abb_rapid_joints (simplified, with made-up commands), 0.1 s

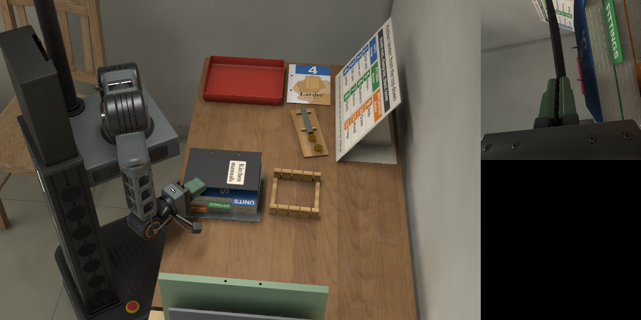R joints 105 57 118 -120 -93 -86, 153 -287 114, 96 27 0, 0 -1 -100, 3. Torso joints 519. Base. Camera -314 -1380 1464, 33 60 -73, 88 -48 0
MoveAbsJ [104.7,56.6,117.9,-120.2,-92.6,-85.6], v10, fine, tool0;
g_MoveTo 2.5;
Set_torso [519.3];
Set_base [0.0,0.0,0.0];

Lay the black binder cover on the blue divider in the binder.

MoveAbsJ [105.2,59.2,116.6,-120.3,-92.2,-86.5], v150, fine, tool0;
g_MoveTo 0.3;
Set_base [0.1,0.0,0.0];
